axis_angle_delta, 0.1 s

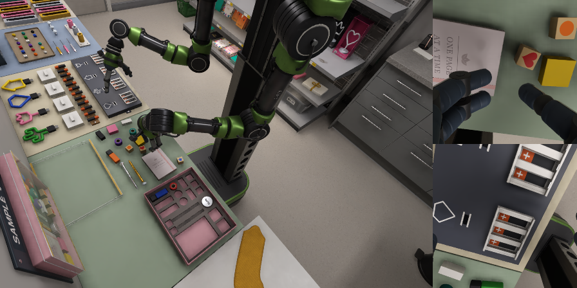R 422 -360 958, 0 0 -100, -87 -50 0, 126, tips 0 -75 146, 12 74 147, -12 74 147. L 431 10 926, 1 -7 -100, 23 -97 7, 25, tips 0 22 145, 12 -21 147, -12 -20 146. Base. Camera 612 554 1730, -43 -41 -80, -83 54 16

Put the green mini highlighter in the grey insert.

right position: 0.0 0.0 0.0; thumb: 0.0 0.0 0.0; index: 0.0 0.0 0.0; middle: 0.0 0.0 0.0
left position: -2.2 -8.3 0.0; rotation: 0.52 0.05 0.85 3.5; gripper: 2.5; thumb: 0.0 0.0 0.0; index: 0.0 0.0 0.0; middle: 0.0 0.0 0.0
base: 0.0 0.0 0.0
